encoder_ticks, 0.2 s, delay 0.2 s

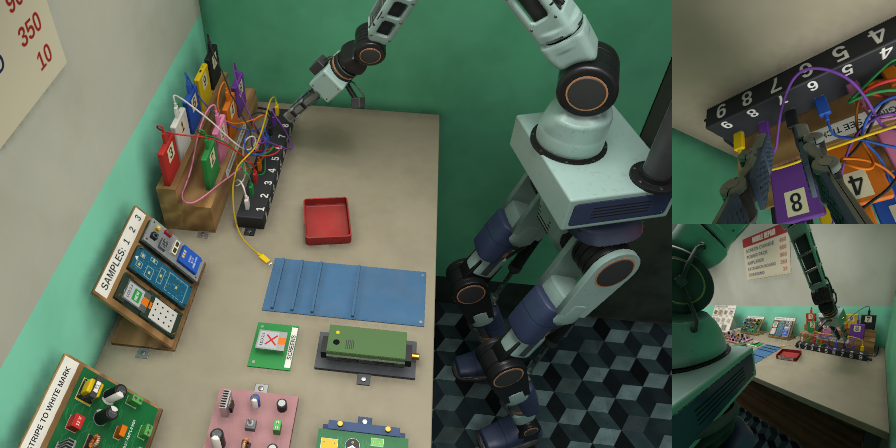R joints 28 39 -9 115 -25 -15 25, 538 -350 122, 55 -34 -76, 53 85 0, 25. Torso joints 398. Base. Camera 676 949 1044, -13 -69 -71, -98 18 0
2370,2488,1947,3360,1767,1872,2332,25,398,0,0,2048

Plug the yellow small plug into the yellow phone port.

2066,2458,1805,3325,2071,2144,2344,25,398,0,0,2048
